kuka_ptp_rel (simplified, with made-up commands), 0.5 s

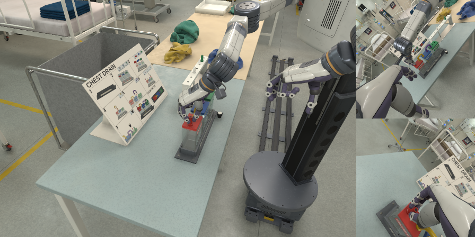R joints 77 -17 -95 36 49 -73 79, 672 113 179, -6 -4 -100, 96 -28 -5, 5, tips 15 34 124, 24 53 125, 7 55 125, -10 40 61, -20 38 57. L joints -44 101 45 111 117 -55 -34, 472 326 358, 0 0 -100, -56 83 0, 81, tips 15 2 125, 24 -95 125, 6 -95 126, -10 -40 66, -21 -38 59. Torso joints 816. Camera 902 741 724, -22 -74 -63, -96 28 0

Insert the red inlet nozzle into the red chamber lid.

R: PTP_REL {A1 -0.08, A2 -0.04, A3 -0.03, A4 -0.11, A5 -0.04, A6 0.08, A7 -0.01}
R: GRIP(24.9)
R: SET_thumb({thumb_x -1.1, thumb_y -20.1, thumb_z 2.4})
R: SET_index({index_x 3.4, index_y 18.5, index_z 1.7})
R: SET_middle({middle_x 0.6, middle_y 18.4, middle_z 3.0})
R: SET_ring({ring_x 0.2, ring_y -0.1, ring_z 2.1})
R: SET_little({little_x -1.2, little_y 0.0, little_z 0.9})
L: GRIP(81.2)
